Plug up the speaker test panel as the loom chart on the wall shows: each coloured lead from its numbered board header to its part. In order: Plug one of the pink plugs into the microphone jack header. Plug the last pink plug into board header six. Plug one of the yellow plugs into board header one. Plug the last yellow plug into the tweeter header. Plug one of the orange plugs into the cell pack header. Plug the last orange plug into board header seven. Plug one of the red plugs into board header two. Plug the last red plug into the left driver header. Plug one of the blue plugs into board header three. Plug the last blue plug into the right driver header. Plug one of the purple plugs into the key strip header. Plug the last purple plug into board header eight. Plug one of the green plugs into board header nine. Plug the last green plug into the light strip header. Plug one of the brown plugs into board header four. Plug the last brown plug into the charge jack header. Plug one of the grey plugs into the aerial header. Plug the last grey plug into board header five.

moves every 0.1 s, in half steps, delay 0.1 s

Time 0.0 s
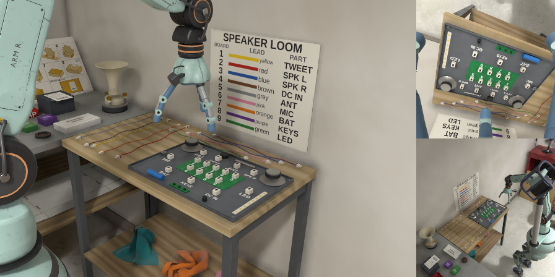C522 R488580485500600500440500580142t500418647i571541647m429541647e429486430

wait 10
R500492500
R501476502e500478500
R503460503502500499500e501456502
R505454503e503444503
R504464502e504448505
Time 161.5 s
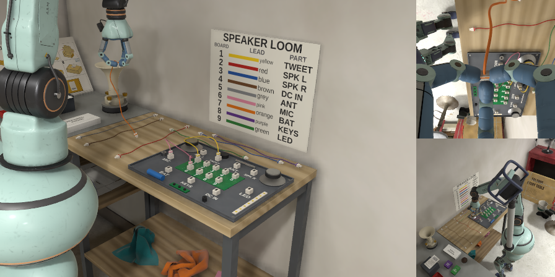C522 R432572571500600501596500529007t500486632i511506632m493505630e407471497

R558550445500500500500i487489487m504498498
R556556446501500502500
R555562450503500503500
R552568450504500505500
R547570454505500506500
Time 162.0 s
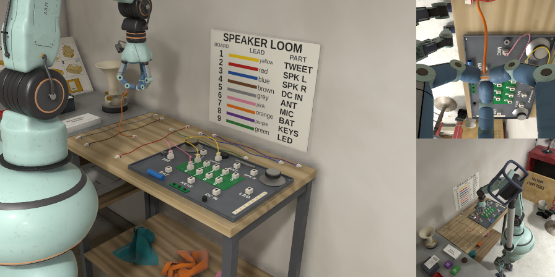C522 R448588557497600502596502529007t500486632i511506632m493505630e412472499

R546574458505500506500
R542576460507500505500
R538580462507500505500
R538582464505500506500
R535580467505500506500
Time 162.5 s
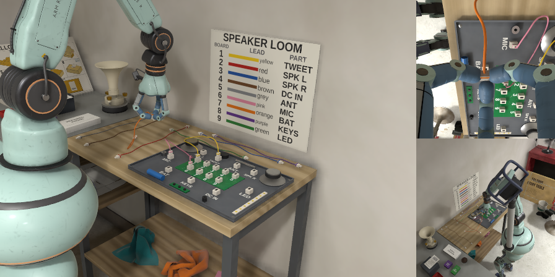C522 R459609546490599508595507529007t500486632i511506632m493505630e428479507

R529572472505500503500
R523562478
R517546483501500502500
R512534487
R508518493t501506496i491491490m499500501
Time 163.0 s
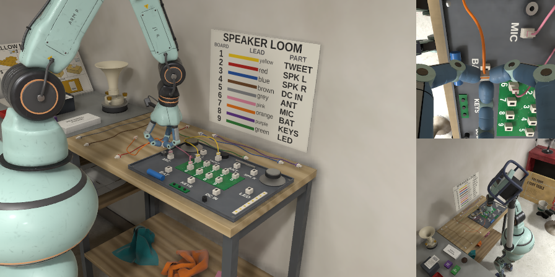C522 R466626539486598512595510530007t500486632i511506632m493505630e442487512

hold
Ri489491489
R497500500
hold
R500500500
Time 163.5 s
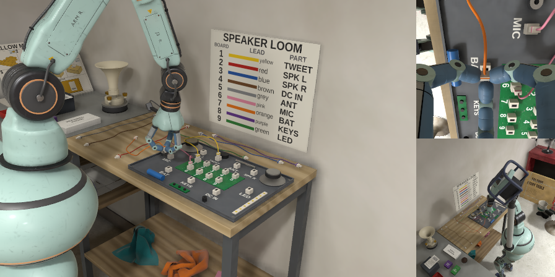C522 R466628539486598512595510530008t500486632i510506632m492505630e443488512

R500504500
R498518501
R495534504
R495546504502500499500
R495548504503500500500
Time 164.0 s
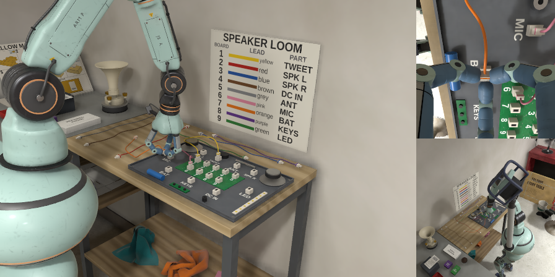C522 R466633539487598512595510530008t500486632i510507632m492505630e447492516

R496542501i490489489m502500500
R498534501i490490489m501500500
R503520497502500499500
R506508495
R508502493i489490489
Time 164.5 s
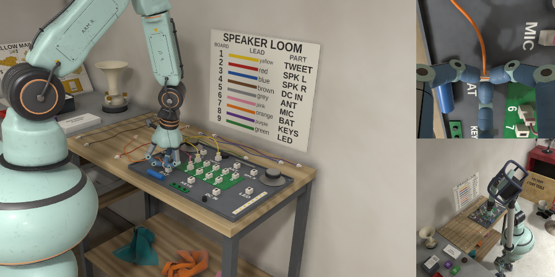C522 R465641539487598513595509530008t500486632i511506632m492505629e452497518

R508502493t501508495i488489487m502499500
R508502493t501509495i487489487m503498500
R508500493i487489486m503498499
R508500493497500497500t501510494i487490487
R508498493493500492500t501509494
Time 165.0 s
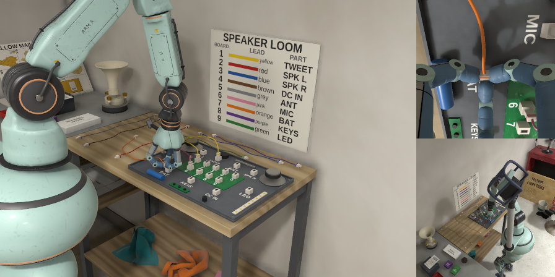C522 R466641538487598513595509530007t500486632i512505632m494504630e452497518

R509496492490500488500
R509496492485500486500
R508496493483500483500t501510494i486492487m506496494
R509496495484500482500t501510494i486491487m503498497
R507496496486500483500
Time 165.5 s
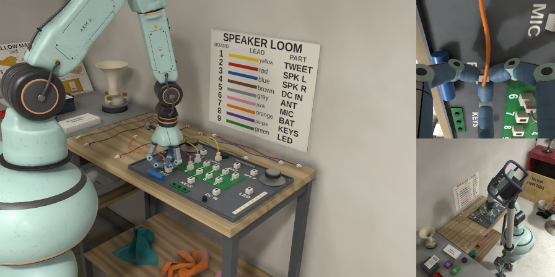C522 R468641536499600501596501530007t500484633i513505632m495503628e447495521

R507496496488500486500
hold
R507498496
R503498500
R500498503499500498500t501512492i485493488m503498497
